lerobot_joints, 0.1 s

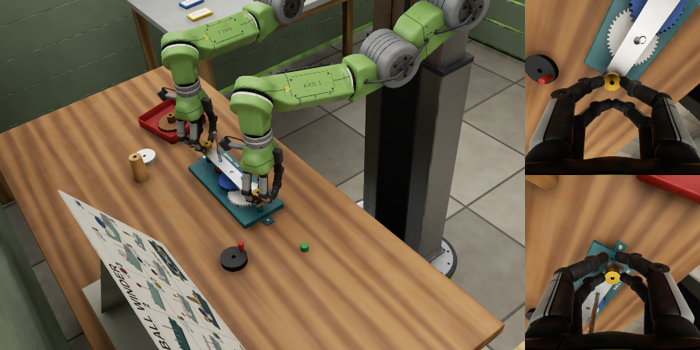R joints -10 -17 73 42 139 121 -62, 491 -123 923, 0 1 -100, -86 -52 0, 8, tips 18 -13 145, 18 11 144, -18 18 146, -18 -18 146. L joints -9 -23 72 50 44 -124 84, 470 135 923, 0 0 -100, -85 -52 0, 18, tips 18 16 147, 18 -18 146, -18 -5 142, -18 6 142. Torso joints 809. Base. Camera 903 921 1780, -36 -65 -67, -83 56 -10
{"right_j1.pos": -10.1, "right_j2.pos": -17.3, "right_j3.pos": 73.2, "right_j4.pos": 41.9, "right_j5.pos": 139.0, "right_j6.pos": 120.9, "right_j7.pos": -62.3, "right_grip.pos": 6, "right_thumb_x.pos": 18.0, "right_thumb_y.pos": -12.6, "right_thumb_z.pos": 144.9, "right_index_x.pos": 18.4, "right_index_y.pos": 11.2, "right_index_z.pos": 144.4, "right_middle_x.pos": -18.4, "right_middle_y.pos": 18.0, "right_middle_z.pos": 145.9, "right_ring_x.pos": -18.4, "right_ring_y.pos": -18.5, "right_ring_z.pos": 146.2, "left_j1.pos": -9.0, "left_j2.pos": -22.6, "left_j3.pos": 72.4, "left_j4.pos": 50.1, "left_j5.pos": 43.5, "left_j6.pos": -124.0, "left_j7.pos": 83.6, "left_grip.pos": 14, "left_thumb_x.pos": 18.3, "left_thumb_y.pos": 16.0, "left_thumb_z.pos": 146.7, "left_index_x.pos": 18.4, "left_index_y.pos": -18.3, "left_index_z.pos": 146.0, "left_middle_x.pos": -18.4, "left_middle_y.pos": -5.5, "left_middle_z.pos": 142.4, "left_ring_x.pos": -18.4, "left_ring_y.pos": 6.0, "left_ring_z.pos": 142.4, "t1.pos": 808.6, "forward.pos": 0.0, "left.pos": 0.0, "turn_left.pos": 0.0}

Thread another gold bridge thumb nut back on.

{"right_j1.pos": -10.0, "right_j2.pos": -20.3, "right_j3.pos": 75.0, "right_j4.pos": 43.8, "right_j5.pos": 138.4, "right_j6.pos": 121.8, "right_j7.pos": -31.5, "right_grip.pos": 0, "right_thumb_x.pos": 18.0, "right_thumb_y.pos": -5.6, "right_thumb_z.pos": 141.9, "right_index_x.pos": 18.4, "right_index_y.pos": 2.2, "right_index_z.pos": 140.4, "right_middle_x.pos": -18.4, "right_middle_y.pos": 3.0, "right_middle_z.pos": 139.9, "right_ring_x.pos": -18.4, "right_ring_y.pos": -2.5, "right_ring_z.pos": 140.2, "left_j1.pos": -8.7, "left_j2.pos": -18.6, "left_j3.pos": 67.7, "left_j4.pos": 52.5, "left_j5.pos": 44.8, "left_j6.pos": -126.6, "left_j7.pos": 53.8, "left_grip.pos": 3, "left_thumb_x.pos": 18.3, "left_thumb_y.pos": 0.8, "left_thumb_z.pos": 140.7, "left_index_x.pos": 18.4, "left_index_y.pos": 3.2, "left_index_z.pos": 137.2, "left_middle_x.pos": -18.4, "left_middle_y.pos": 4.5, "left_middle_z.pos": 137.4, "left_ring_x.pos": -18.4, "left_ring_y.pos": -2.9, "left_ring_z.pos": 138.5, "t1.pos": 804.5, "forward.pos": 0.1, "left.pos": 0.1, "turn_left.pos": 0.0}
